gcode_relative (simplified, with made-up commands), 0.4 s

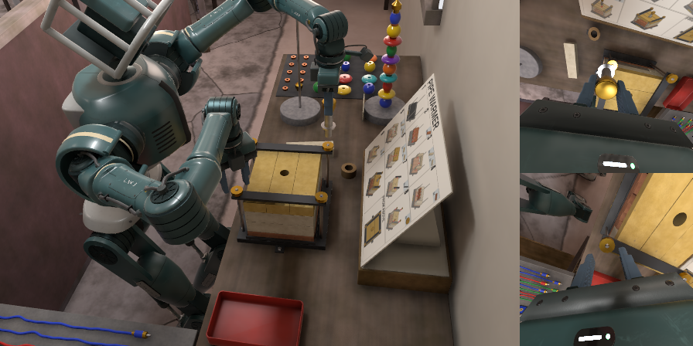R 297 -94 186, 1 0 -100, 78 62 0, 44. L 500 122 269, 0 -1 -100, 0 -100 1, 35. Base. Camera 572 -861 955, -20 71 -68, 98 19 -9

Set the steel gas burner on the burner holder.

T1 G91 G1 X-1.5 Y6.1 Z-2.6 A-0.1 B0.0 C-5.9 S43.8
T2 G91 G1 X47.6 Y50.8 Z-13.7 A0.0 B0.0 C0.0 S21.9
